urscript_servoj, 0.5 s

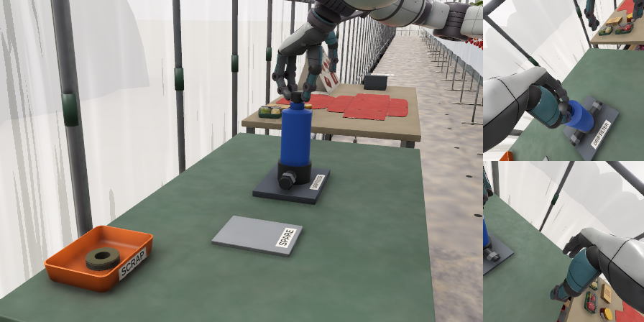R joints 120 58 -75 109 69 -74 42, 778 -245 1026, 0 0 -100, 99 17 0, 94, tips 22 0 153, 30 115 155, 5 115 155. L joints 148 40 -115 109 79 -50 47, 760 57 995, 0 2 -100, -88 47 1, 21, tips 22 -36 153, 34 -78 154, 8 -77 154. Torso joints 351. Base. Camera 556 1124 1171, 29 -91 -31, -95 -31 1
servoj([2.1023, 1.0113, -1.3147, 1.9026, 1.1966, -1.2999, 0.7329]) # right
rq_move(53) # right
set_thumb([0.022, 0.000, 0.153]) # right
set_index([0.030, 0.115, 0.155]) # right
set_middle([0.005, 0.115, 0.155]) # right
servoj([2.5889, 0.7034, -1.9993, 1.9081, 1.3736, -0.8641, 0.8275]) # left
rq_move(210) # left
set_thumb([0.022, -0.036, 0.153]) # left
set_index([0.034, -0.078, 0.154]) # left
set_middle([0.008, -0.077, 0.154]) # left
set_torso([0.351])
set_base([0.000, 0.000, 0.0000])

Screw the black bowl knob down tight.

servoj([2.1048, 1.0109, -1.3136, 1.9009, 1.1987, -1.3017, 0.7311]) # right
set_middle([0.006, 0.116, 0.155]) # right
servoj([2.3562, 0.7498, -1.7252, 1.7325, 1.8545, -0.9090, -0.2271]) # left
rq_move(242) # left
set_thumb([0.022, -0.064, 0.143]) # left
set_index([0.032, -0.066, 0.150]) # left
set_middle([0.008, -0.066, 0.149]) # left
set_torso([0.349])
set_base([0.000, 0.000, 0.0001])
